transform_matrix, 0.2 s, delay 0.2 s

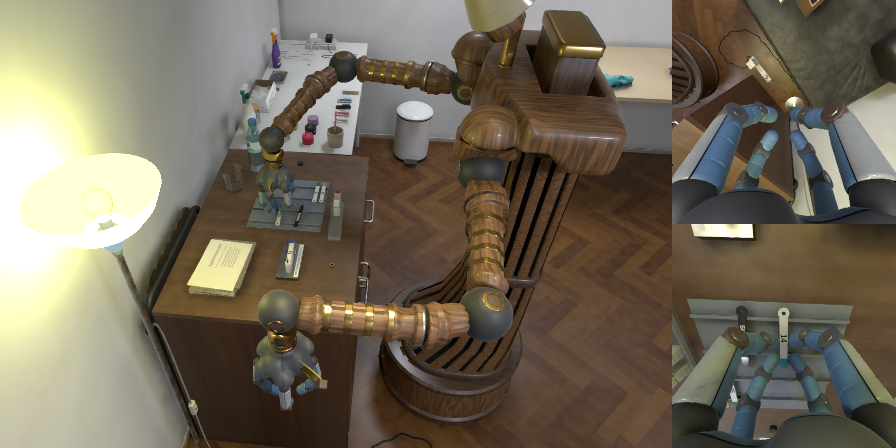R 711 16 904, 0 0 -100, 76 -65 0, 28, tips 0 -24 179, 23 0 179, 0 23 179, -24 0 179. L 502 780 1018, 0 0 -100, -17 99 0, 33, tips 0 26 179, 26 0 179, 0 -26 178, -27 0 179. Base. Camera 311 1361 2062, 10 -74 -67, -99 -14 0
right matrix: 0.653 0.758 -0.002 0.711 0.758 -0.653 -0.002 0.016 -0.003 0.000 -1.000 0.904; gripper: 0.028; thumb: 0.000 -0.024 0.179; index: 0.023 0.000 0.179; middle: 0.000 0.023 0.179; ring: -0.024 0.000 0.179
left matrix: -0.985 -0.172 -0.004 0.502 -0.172 0.985 -0.002 0.780 0.005 -0.001 -1.000 1.018; gripper: 0.033; thumb: 0.000 0.026 0.179; index: 0.026 0.000 0.179; middle: 0.000 -0.026 0.178; ring: -0.027 0.000 0.179
base: 0.000 0.000 0.000

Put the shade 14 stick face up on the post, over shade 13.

right matrix: 0.653 0.758 -0.002 0.711 0.758 -0.653 -0.001 0.016 -0.002 0.000 -1.000 0.885; index: 0.024 0.000 0.179; middle: 0.000 0.024 0.178; ring: -0.023 0.000 0.178
left matrix: -0.985 -0.172 -0.004 0.502 -0.172 0.985 -0.002 0.780 0.004 -0.001 -1.000 1.018
